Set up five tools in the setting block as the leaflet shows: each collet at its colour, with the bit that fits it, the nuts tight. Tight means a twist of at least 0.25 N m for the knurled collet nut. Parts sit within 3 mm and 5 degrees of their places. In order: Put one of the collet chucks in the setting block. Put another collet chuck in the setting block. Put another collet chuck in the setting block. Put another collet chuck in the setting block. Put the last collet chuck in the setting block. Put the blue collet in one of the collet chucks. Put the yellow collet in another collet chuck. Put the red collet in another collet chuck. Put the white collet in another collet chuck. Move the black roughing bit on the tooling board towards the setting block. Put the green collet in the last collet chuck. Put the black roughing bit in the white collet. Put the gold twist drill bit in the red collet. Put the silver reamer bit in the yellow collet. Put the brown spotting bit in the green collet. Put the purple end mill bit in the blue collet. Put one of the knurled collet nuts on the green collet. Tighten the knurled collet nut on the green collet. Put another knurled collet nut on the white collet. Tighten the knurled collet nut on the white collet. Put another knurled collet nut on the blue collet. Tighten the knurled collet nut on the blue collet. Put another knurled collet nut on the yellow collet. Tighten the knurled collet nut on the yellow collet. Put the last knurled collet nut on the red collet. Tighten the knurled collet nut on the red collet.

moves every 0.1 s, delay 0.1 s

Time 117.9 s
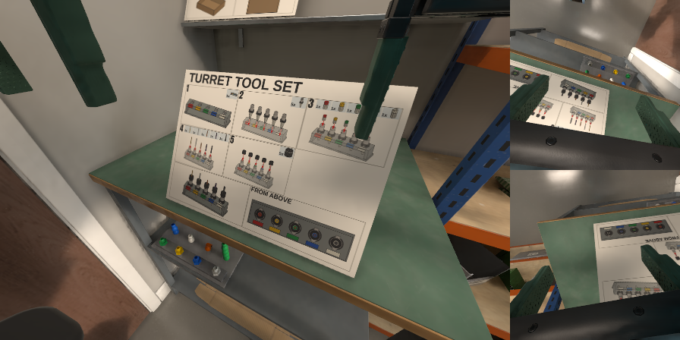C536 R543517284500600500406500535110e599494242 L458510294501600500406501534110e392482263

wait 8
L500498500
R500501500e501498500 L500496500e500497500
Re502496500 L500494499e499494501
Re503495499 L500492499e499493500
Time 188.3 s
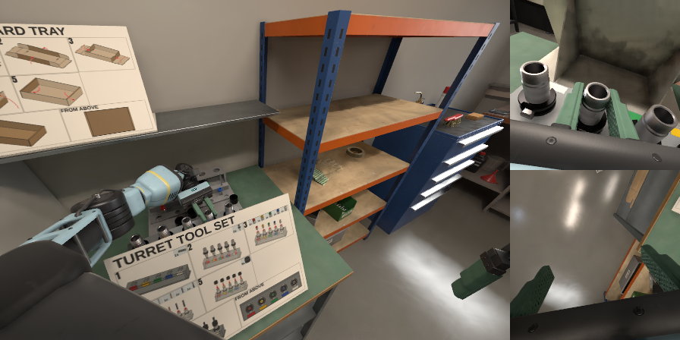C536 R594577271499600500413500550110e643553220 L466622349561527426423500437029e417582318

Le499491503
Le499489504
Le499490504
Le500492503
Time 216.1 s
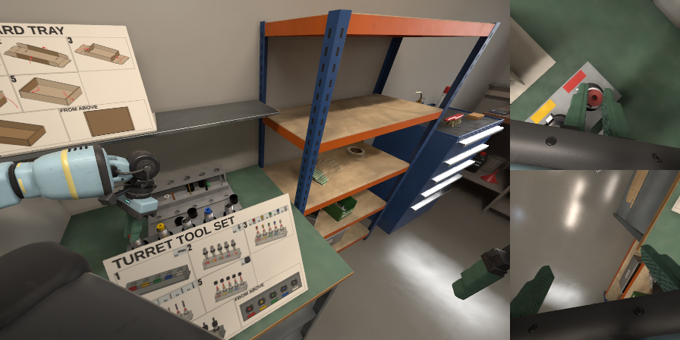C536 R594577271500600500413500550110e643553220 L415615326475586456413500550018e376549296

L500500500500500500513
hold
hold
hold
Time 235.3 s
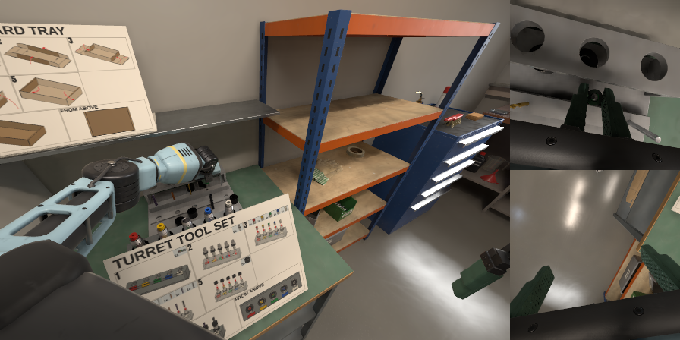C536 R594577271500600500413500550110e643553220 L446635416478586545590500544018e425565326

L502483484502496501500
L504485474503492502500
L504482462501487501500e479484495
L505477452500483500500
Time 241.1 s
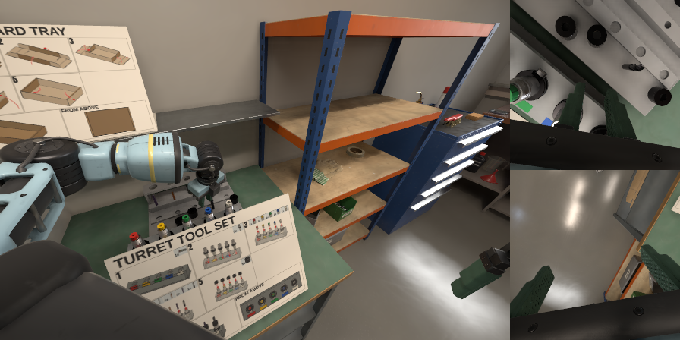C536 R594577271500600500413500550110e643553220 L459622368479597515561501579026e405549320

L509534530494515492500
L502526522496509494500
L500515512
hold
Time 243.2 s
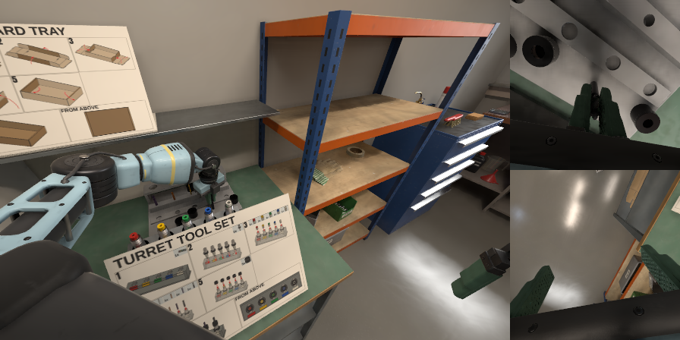C536 R594577271499600500413500550110e643553220 L457637385491599508567500574011e415558324

L505473493502502503500
L511472485504505504500
L517468478504507504500
L523461474502509502500
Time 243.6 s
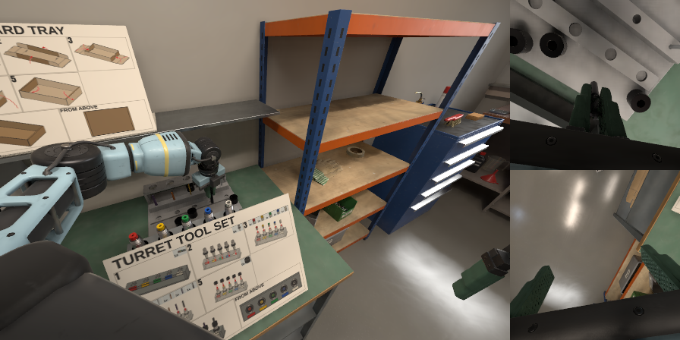C536 R594577271500600500413500550110e643553219 L459625381488599512569500572011e411552323

L525455472499510500500
L526454472498511499500
L526457472497511499500e504479500
L525467474497509499500
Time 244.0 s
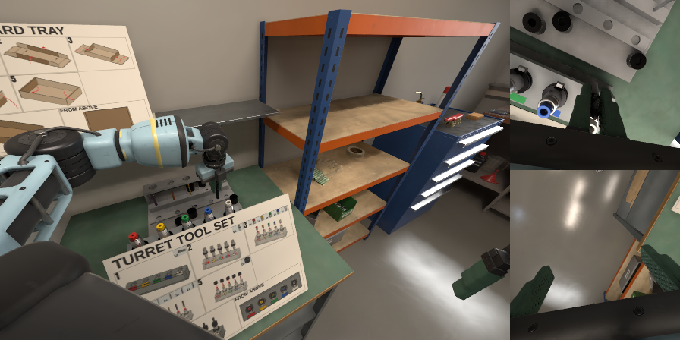C536 R594577271500600500413500550110e643553220 L471604368490598515581499559011e410542322

L522478477496507498500
L517494482496506498500
L512503489498504498500
L506505494
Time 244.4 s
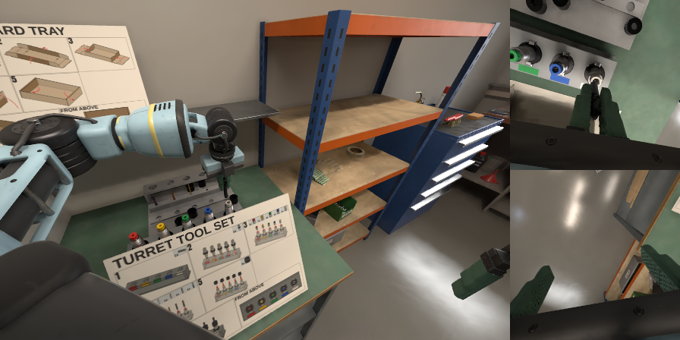C536 R594577271499600500413500550110e643553220 L480597359493599511586500551011e412540323

hold
hold
hold
hold
L498506506499500501500
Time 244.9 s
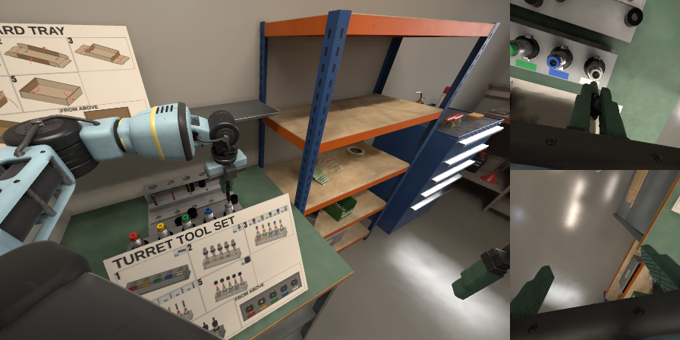C536 R594577271500600500413500550110e643553220 L481598358494599511587500550011e412540323

L497511510
L498510507499500501500
L499505503
L500505500
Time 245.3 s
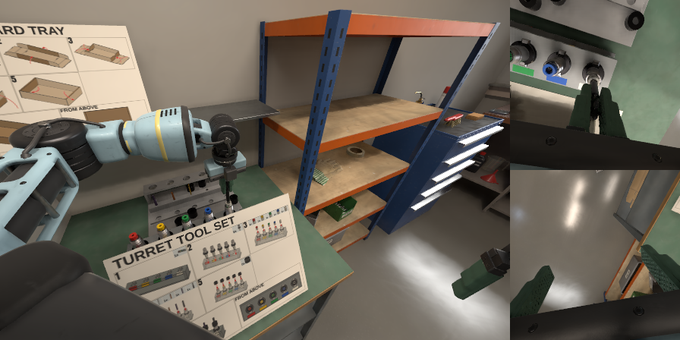C536 R594577271500600500413500550110e643553219 L480601361493599510586501550011e414542323

L500507500
L500511500
L500514500
L500515500
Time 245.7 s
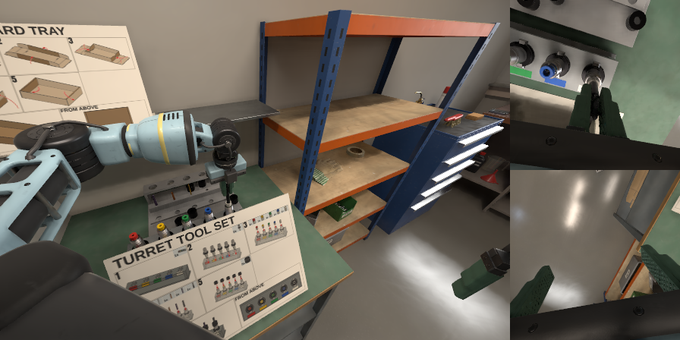C536 R594577271500600500413500550110e643553220 L480606361493599509586502550011e414544324

L500514500
L500513500
L500510500
L500505500
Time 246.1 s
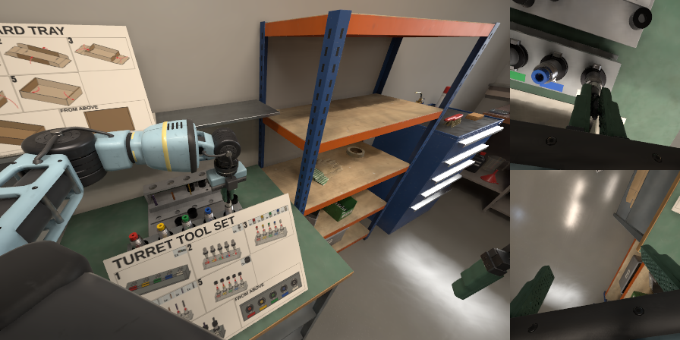C536 R594577271500600500413500550110e643553220 L480611361493599510587502550011e414546324

hold
hold
L500501500500500500515
hold
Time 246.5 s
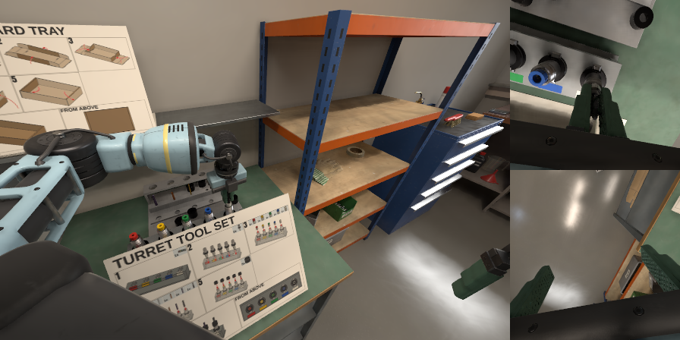C536 R594577271500600500413500550110e643553220 L480612361493599510587501550011e414547324

hold
hold
L500492500
L501479499
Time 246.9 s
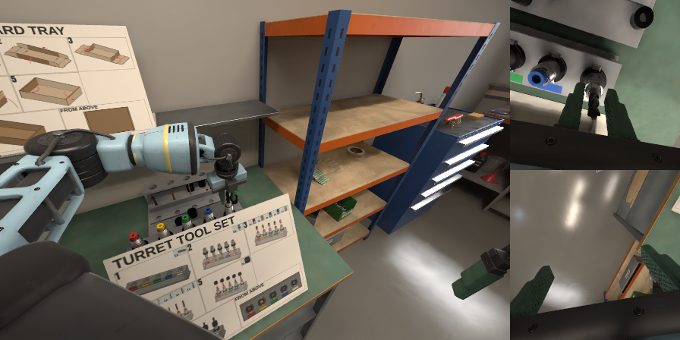C536 R594577271499600500413500550110e643553220 L480612361493599510587502550026e414547324

L501472499e499485499
L500473500e499485498
L497478504501499501493
L493483510503498501500
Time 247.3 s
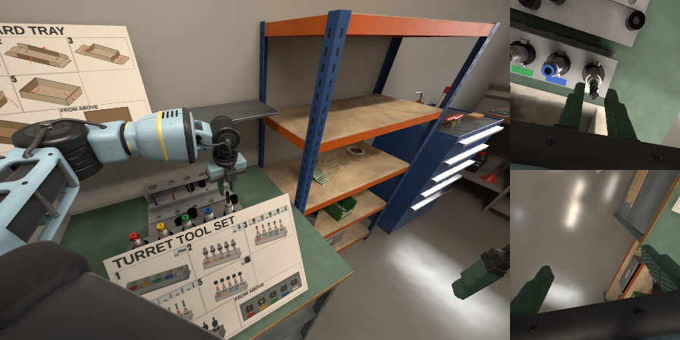C536 R594577271500600500413500550110e643553220 L480600362492599511586501551025e414541324

L487494515504497502500
L479504520506495504500
L471514524508494505500
L465522528510493506500
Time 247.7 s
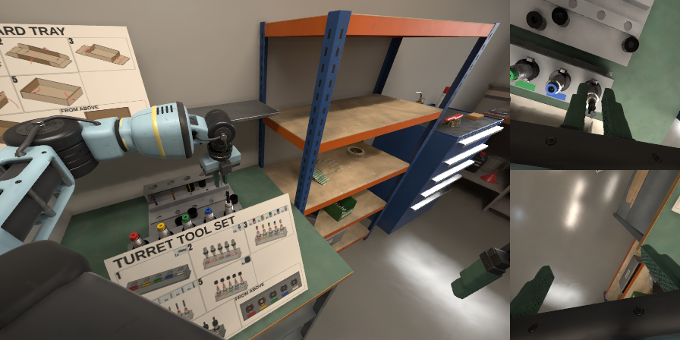C536 R594577271499600500413500550110e643553220 L473600369487598517583501555019e412540323

L461526530511492507500
L459528531511492508500
L460529531511492508500e496509499
L460530531511492508500
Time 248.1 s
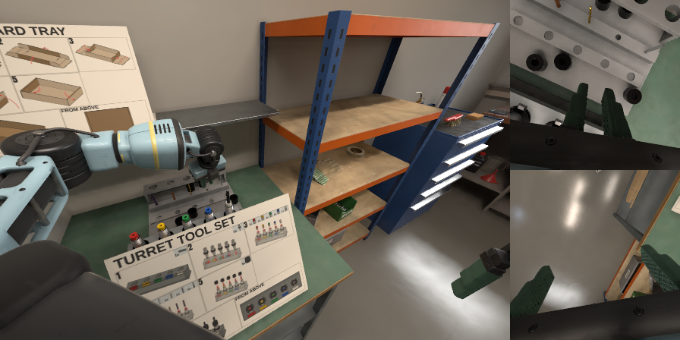C536 R594577271500600500413500550110e643553220 L456612382474592530576500565019e408545322

L462528530510492509500
L464527527508493508500
L470525523506495506500
L477522518505496504500
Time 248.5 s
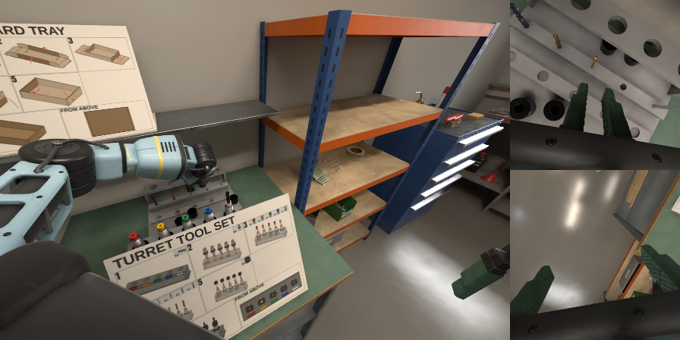C536 R594577271500600500413500550110e643553220 L439624394460584537568500573019e409550322

L486515512503498503500
hold
L500501501
hold
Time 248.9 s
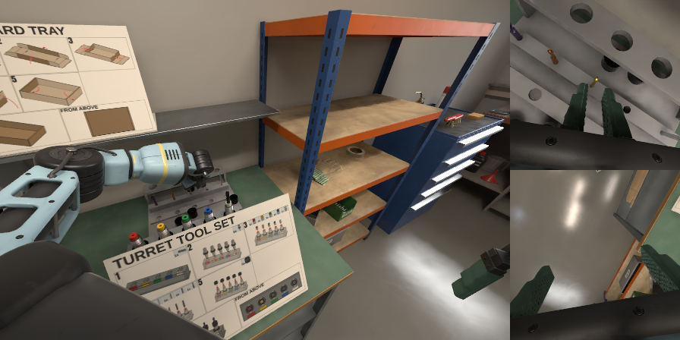C536 R594577271500600500413500550110e643553220 L434629398456581539567500575019e411554323

hold
L500502500500494500500
L499505501500488499500
L496508503500490500500
L492511506500495500500
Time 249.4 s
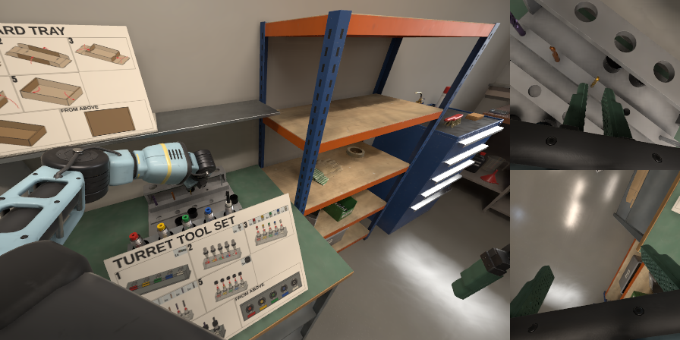C536 R594577271500600500413500550110e643553220 L434630398453581535560500580019e414556324

L488515508500498500500
L487517509
L491513506
L496506503500500500481
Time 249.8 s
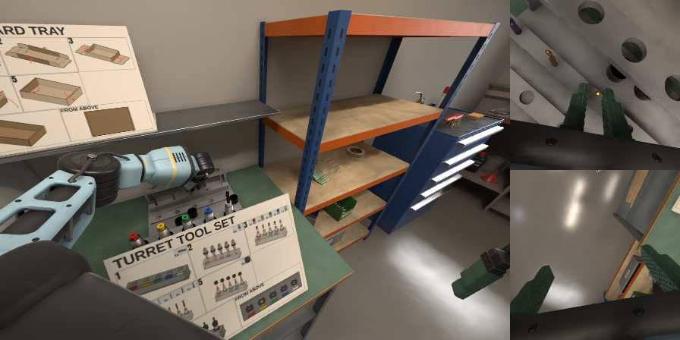C536 R594577271500600500413500550110e643553220 L429636401451581533556500583019e417560324

hold
hold
hold
L500498500
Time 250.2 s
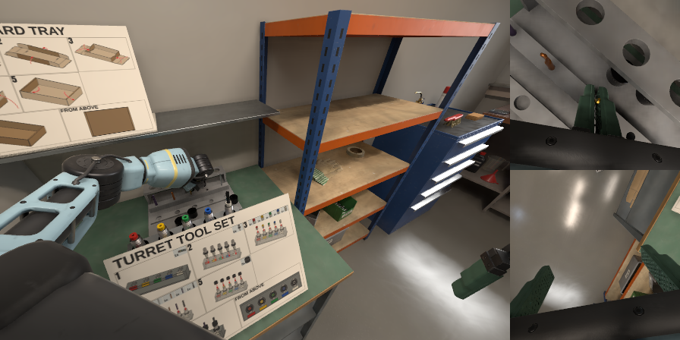C536 R594577271500600500413500550110e643553220 L428637402451581533556500583004e417561325

L500489500
L500480500
L500477498e493485499
L500480495e492485498
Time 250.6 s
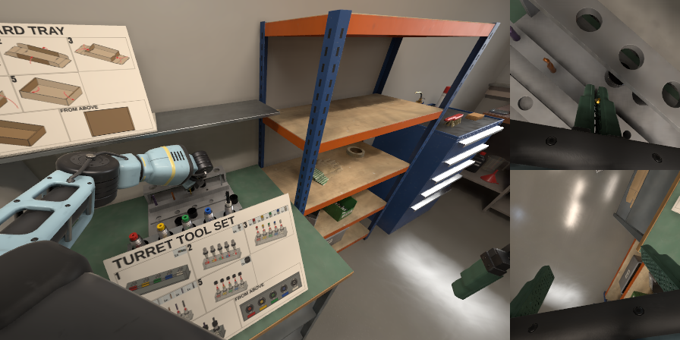C536 R594577271500600500413500550110e643553220 L428632402451581533556500583004e415557324

L498482487501499502500
L497484477501498503500
L496482467501496501500
L495479458500495500500
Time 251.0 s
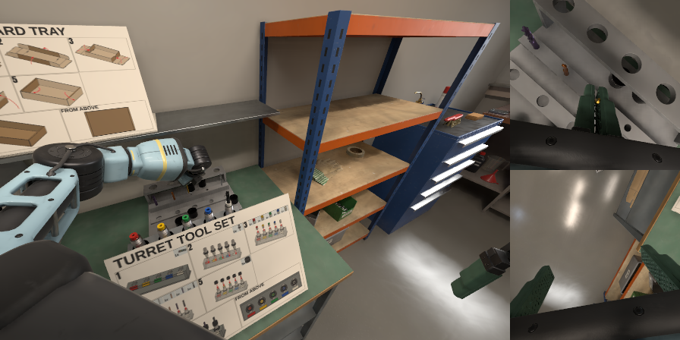C536 R594577271499600500413500550110e643553220 L428625397449579533555500583004e410553322

L494476451499494499500
L493476448498493498500
L493476447497493497500
L493476447498492497500e472490479
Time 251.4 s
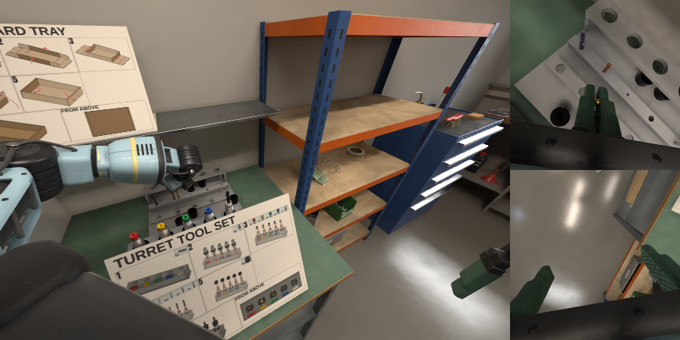C536 R594577271499600500413500550110e643553220 L425615377448580529548499588004e396548315

L493476447498492498500
L493476447498492498500
L493477450498492498500
L493481453498493498500
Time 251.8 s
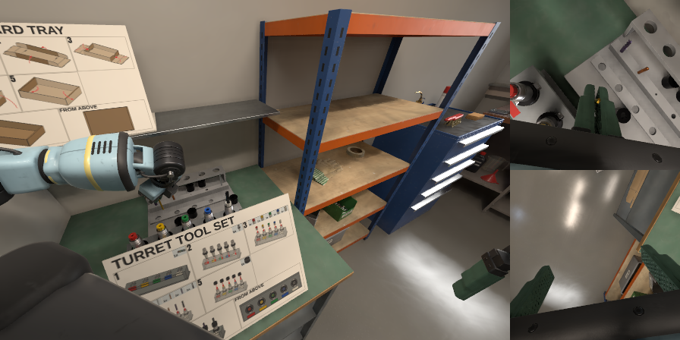C536 R594577271499600500413500550110e643553219 L422604353449583522538499592004e383545304

L495483462499494500500
L496485471500494502500
L498493480500495504500e500494499
L499499487501496505500
